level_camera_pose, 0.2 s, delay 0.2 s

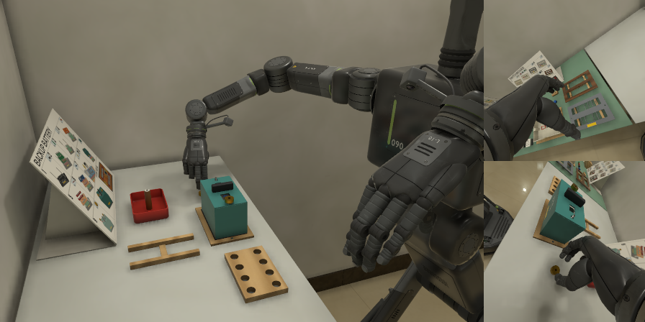R -127 576 1086, 0 100 0, 4 0 -100, 35, tips 15 22 124, 24 72 125, 6 72 125, -10 40 66, -21 39 59. L 183 287 395, 0 100 0, 91 0 42, 96, tips 15 12 123, 21 -106 124, 4 -106 125, -13 -107 122, -28 -104 102. Base. Camera 627, 0 42 91, 100 0 0
R468644521500600500504500400035t500500500i500500500m500500500r500500500l500500500 L546572349500600500591500542096t500500500i500500500m500500500r500500500l500500500 B500500500

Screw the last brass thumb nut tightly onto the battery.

R468647521500600500504500400035t500499500m500501500r500500499
